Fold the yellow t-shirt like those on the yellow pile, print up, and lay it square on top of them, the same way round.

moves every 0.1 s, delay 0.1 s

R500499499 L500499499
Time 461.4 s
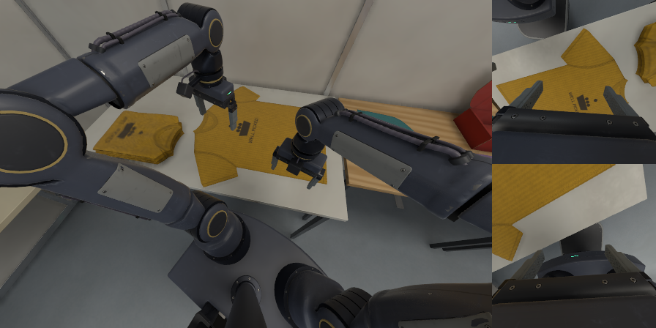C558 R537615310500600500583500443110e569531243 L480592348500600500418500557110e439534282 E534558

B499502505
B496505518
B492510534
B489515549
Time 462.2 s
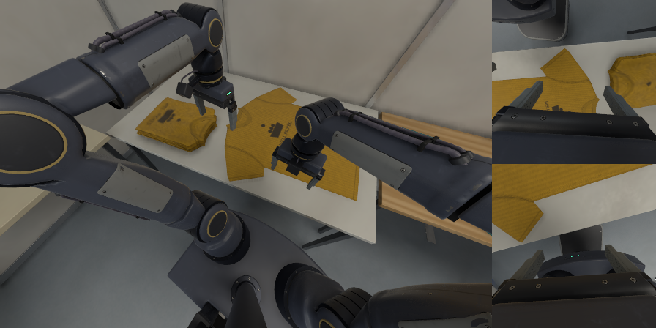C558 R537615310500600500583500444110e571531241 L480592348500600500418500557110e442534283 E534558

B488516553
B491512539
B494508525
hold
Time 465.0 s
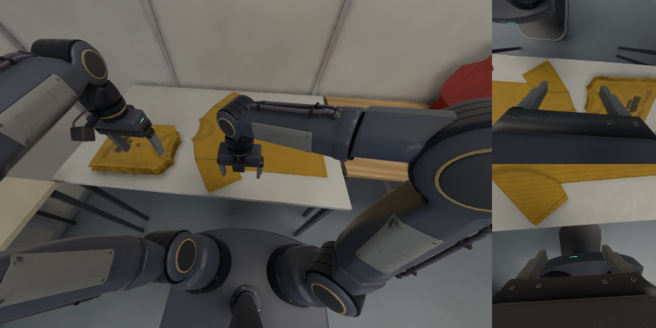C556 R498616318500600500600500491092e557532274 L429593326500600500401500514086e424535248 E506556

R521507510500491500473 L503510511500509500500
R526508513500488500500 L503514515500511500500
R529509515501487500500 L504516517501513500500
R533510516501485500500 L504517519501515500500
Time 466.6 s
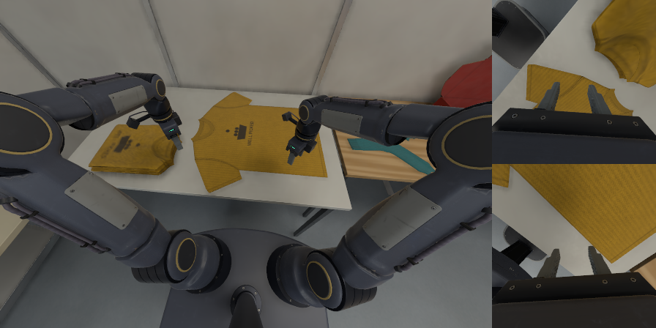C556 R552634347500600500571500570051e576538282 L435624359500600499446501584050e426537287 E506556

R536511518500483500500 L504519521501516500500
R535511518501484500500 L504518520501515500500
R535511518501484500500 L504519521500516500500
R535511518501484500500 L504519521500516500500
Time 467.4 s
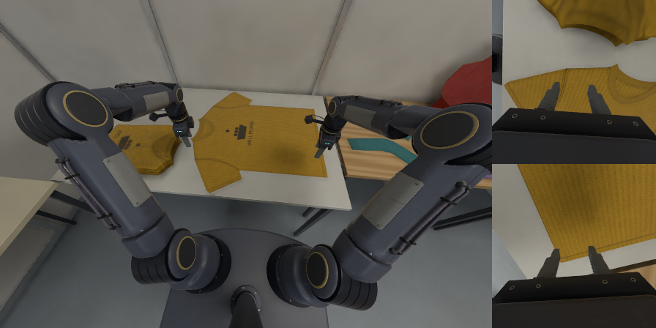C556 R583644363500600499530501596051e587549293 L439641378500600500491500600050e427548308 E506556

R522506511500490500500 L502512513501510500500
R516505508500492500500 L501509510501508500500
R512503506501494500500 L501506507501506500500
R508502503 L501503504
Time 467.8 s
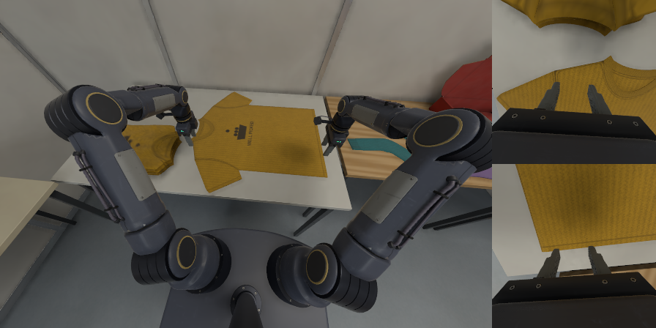C556 R593648368499600500514500599051e591555297 L440647384500600500507500600050e427553314 E506556

R504501501500499499500 L501501501500502500500
R501500500500499499500
hold
hold
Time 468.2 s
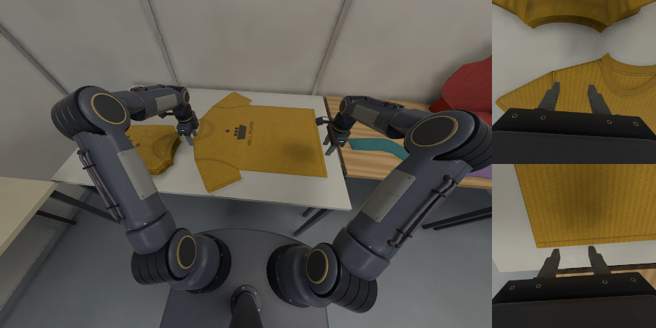C556 R595648369500600500510500599051e592556298 L440648385500600500511500599050e427555316 E506556

hold
R500499499
L499499499
R500498498 L499499498
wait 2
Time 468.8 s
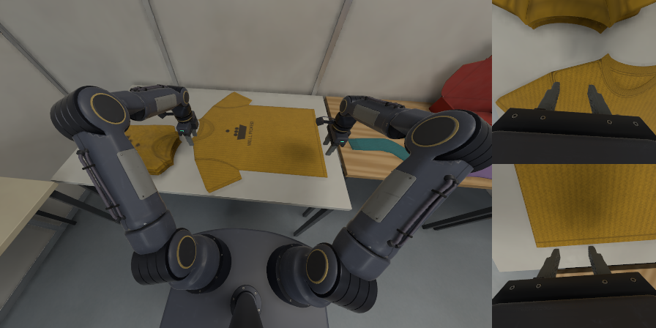C556 R595648369500600500510500599051e592556298 L440648385500600500510500599050e427554316 E506556

hold
R500502499 L500501500
R500505500 L500505500
R500510500 L500510501
R500515501 L500515502
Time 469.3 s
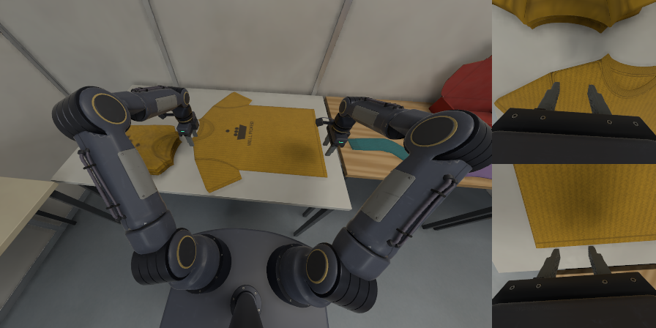C556 R595650369500600500510500599051e592556298 L440650385500600500510500599050e427555316 E506556

R500517501 L500517503
R500517500 L500518503
R500518500500500501500 L499517503
R500517501 L499517503
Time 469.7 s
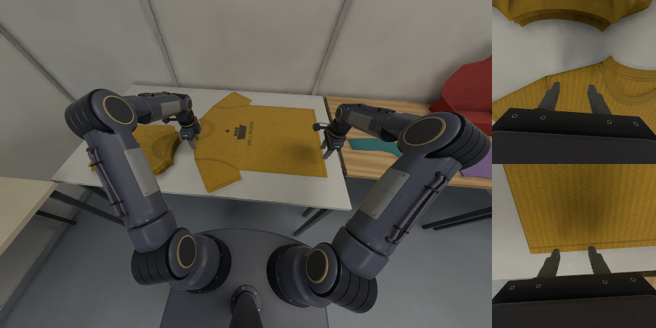C556 R595658370500600500510500599051e593559301 L440657387500600500510500599050e427559320 E506556

R500517501 L500517503
R500516500 L500516503
R500511500 L500511502
R499507500 L500507500
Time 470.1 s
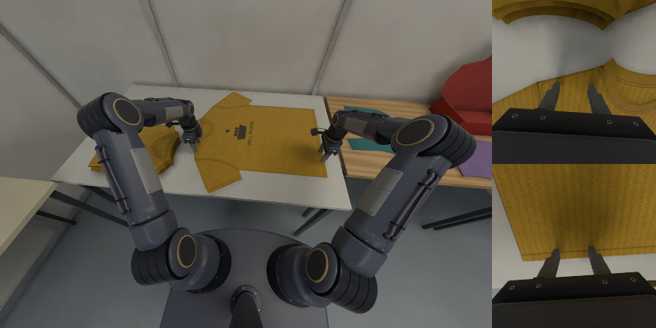C556 R595665370499600500510500599051e594563304 L440665388500600500510500599050e427563323 E506556

L500502500
hold
hold
hold
R500501499 L500501499
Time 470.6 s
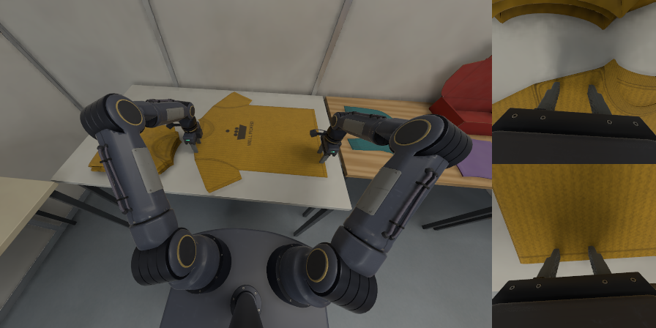C556 R595666370499600500510500599051e594564305 L440666389500600500510500599050e427564324 E506556

R500502499 L500502499
R500503499 L500502499
R500502500 L500502499
R500502499 L500503499
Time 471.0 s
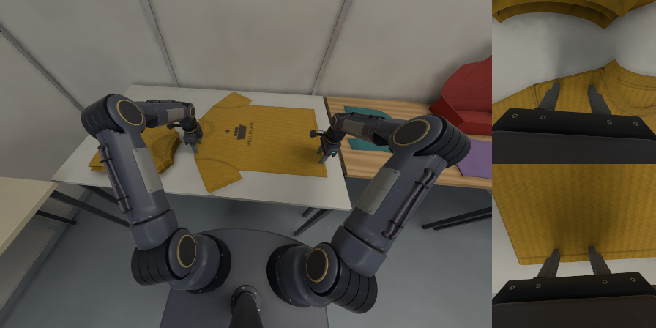C556 R595667370499600500510500599051e594565305 L440667389500600500510500599050e427564325 E506556

R500503499 L500503499
L500503499
hold
hold
L500502499
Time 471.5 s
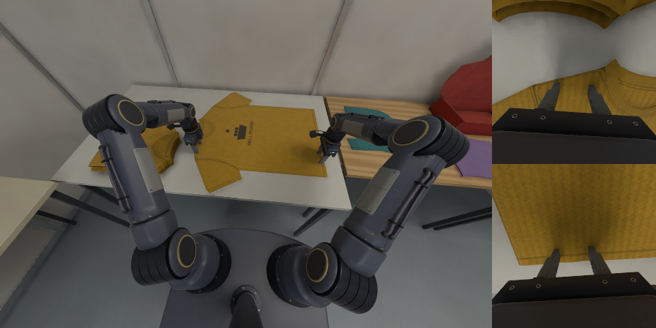C556 R595668371499600500510500599050e594565306 L440668389500600500510500599050e427565325 E506556

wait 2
R500502499500500500490 L500502499500500500490
R500502499500500500490 L500502499500500500490
R500503499500500500490 L500502499500500500490
R500502499
L500502499500500500490
R500502498500500500490 L499502498500500500490
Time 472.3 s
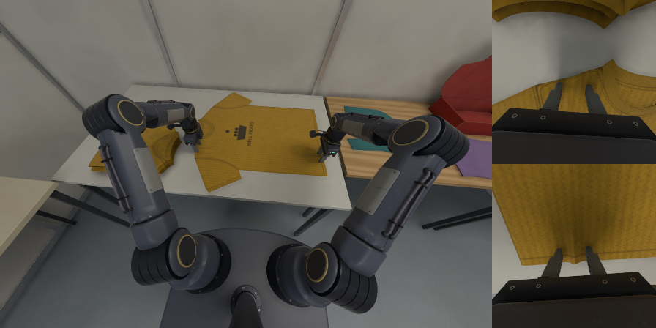C556 R595667371500600500510500599041e594565306 L440668389500600500510500599040e427565325 E506556

R500502498500500500490 L499502498500500500490
R500503498500500500490 L500502498499500500490
hold
R500502498 L500502498500500500490
L500502498500500500490
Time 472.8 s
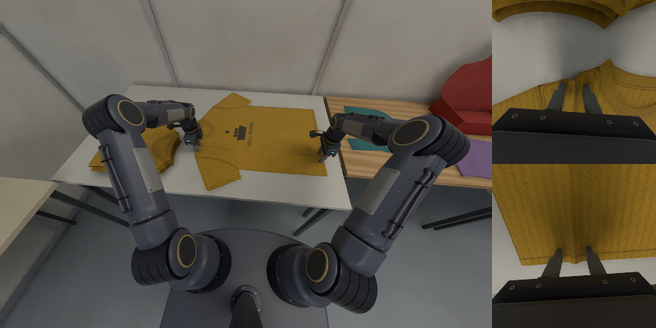C556 R595668371500600501510500599041e594565305 L440668389500600500510500599031e427565325 E506556

L499502498500500500490
R500503499499500500490 L499502499500500500490
R500502499499500500490 L499502499499500500490
R500502498500500500490
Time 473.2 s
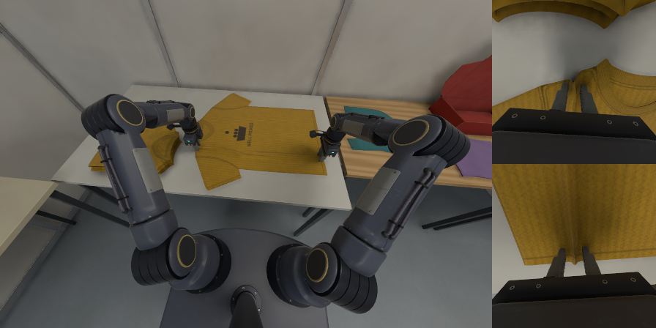C556 R595668371500600500510500599029e594565306 L440668389500600501510499599021e427565325 E506556

R500503498500500500490 L500502498500500500494
R500503498500500500490 L500502498500500500494
R500502498500500500493 L500502498500500501494
R500502498500500500494
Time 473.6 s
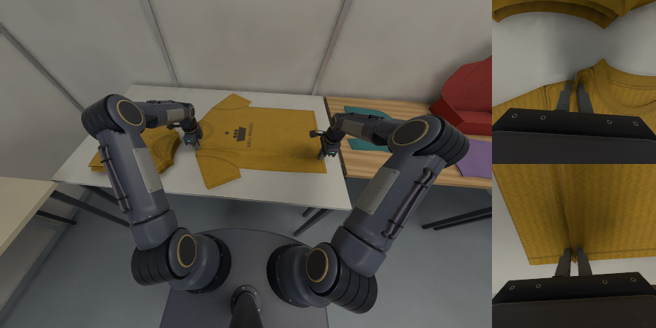C556 R595668371500600500510500599011e594565306 L440668389501600500510499599011e427565325 E506556

L500503498
R500503499
hold
R500502498499500500490 L500502498499500500490
hold
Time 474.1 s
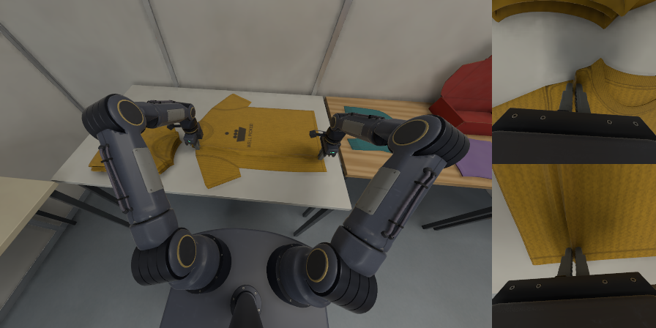C556 R595668371500600500510500599005e594565306 L440668389500600501510499599005e427565325 E506556

L499503498
R500503498
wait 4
R500502498
hold
R500503498 L500502498
hold
hold
L500503498
hold
R500502498
hold
R500503499
hold
hold
R500502498 L499501499
R500500498 L499499499
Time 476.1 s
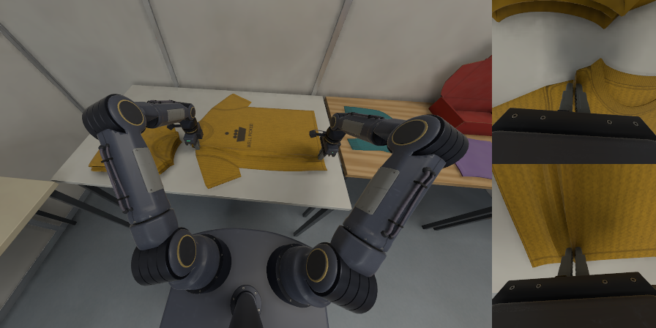C556 R595668371500600500510500599005e594565306 L440668389500600500510500599004e427565325 E506556

R500495499 L499495499
R500490499 L499490499
R500484500 L500484500
R501479501 L500479501
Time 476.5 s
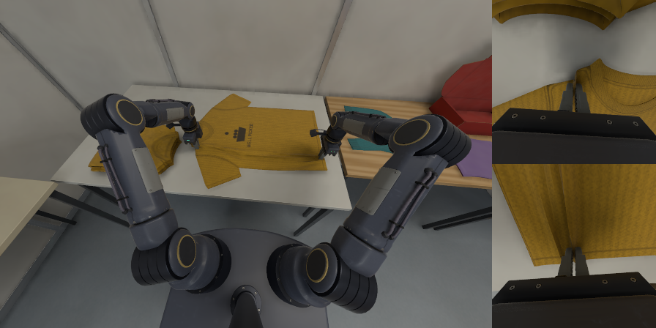C556 R595666371500600500510500599005e594564305 L440666389500600500510500599004e427564324 E506556

R501475502 L499475501
R501472502 L499472501
R502471503 L500471502
R501472503 L500473503
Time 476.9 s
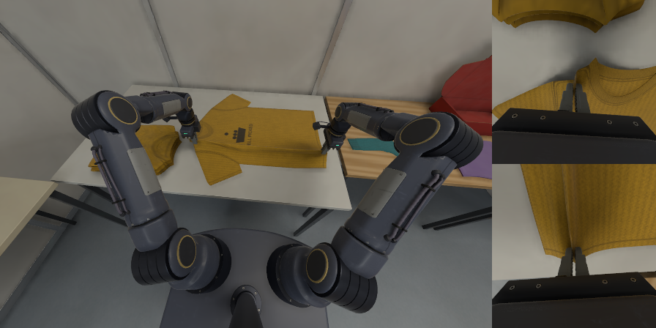C556 R595655372500600500510500599005e593560302 L440655390500600500510500599004e427560321 E506556

R501472504 L500472504
R501472504 L499472504
R501473504 L499472504
R501472505 L500472505
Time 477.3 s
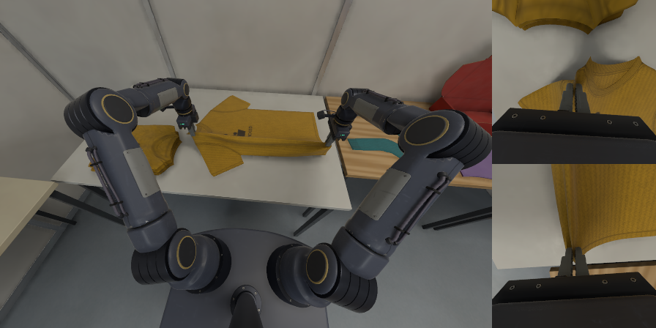C556 R596643374500600500510500599005e591557300 L440643392500600500511500599004e428557319 E506556

R501472506 L500472506
R501472507 L500472506
R501472507 L501473506
R501472508 L501472507
